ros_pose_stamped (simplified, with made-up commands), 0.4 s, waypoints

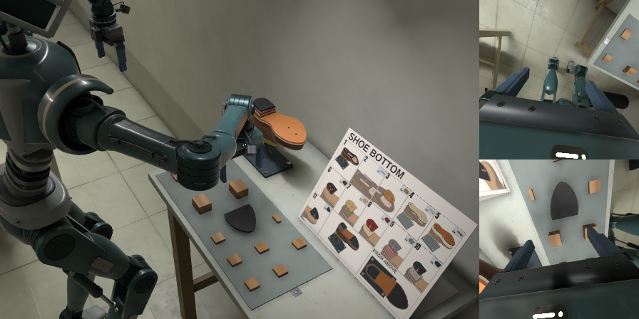R 390 -377 153, 2 0 -100, -98 21 -1, 103. L 328 130 316, 0 0 -100, 0 -100 0, 110. Base. Camera -353 -1172 1077, 53 57 -63, 73 -68 0
right_pose: {position: {x: 0.3900, y: -0.3772, z: 0.1533}, orientation: {x: -0.629, y: 0.778, z: -0.004, w: 0.006}}
right_gripper: {position: 0.1034}
left_pose: {position: {x: 0.3276, y: 0.1302, z: 0.3159}, orientation: {x: 1.000, y: 0.001, z: 0.001, w: 0.001}}
left_gripper: {position: 0.1100}
base: {forward: 0.0000, left: 0.0000, turn_left: 0.000}

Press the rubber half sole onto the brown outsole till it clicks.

right_pose: {position: {x: 0.3655, y: -0.3922, z: 0.0535}, orientation: {x: -0.629, y: 0.778, z: -0.003, w: 0.004}}
left_pose: {position: {x: 0.3279, y: 0.1302, z: 0.3157}, orientation: {x: 1.000, y: 0.001, z: 0.001, w: 0.000}}
base: {forward: 0.0000, left: 0.0002, turn_left: 0.000}
